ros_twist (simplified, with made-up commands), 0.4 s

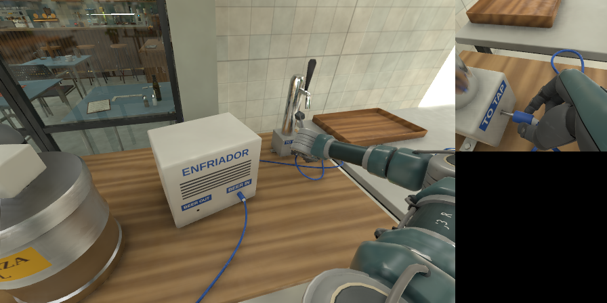R 379 -722 51, 61 -24 -75, -50 -86 -14, 5, tips 16 32 125, 16 59 126, 7 45 63, -10 43 56, -22 42 51. Base. Head -44 36. Camera 114 -67 525, 58 -56 -59, -70 -72 0

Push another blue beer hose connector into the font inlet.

twist: {linear: {x: 0.000, y: 0.000, z: 0.000}, angular: {x: 0.00, y: 0.00, z: 0.00}}
gripper: {position: 0.000}
thumb: {thumb_x: 0.003, thumb_y: 0.001, thumb_z: 0.001}
index: {index_x: 0.000, index_y: 0.000, index_z: 0.000}
middle: {middle_x: 0.000, middle_y: 0.000, middle_z: 0.000}
ring: {ring_x: 0.000, ring_y: 0.000, ring_z: 0.000}
little: {little_x: 0.000, little_y: 0.000, little_z: 0.000}
cmd_vel: {linear: {x: 0.000, y: 0.000}, angular: {z: 0.000}}
head: {pan: 0.00, tilt: 0.00}
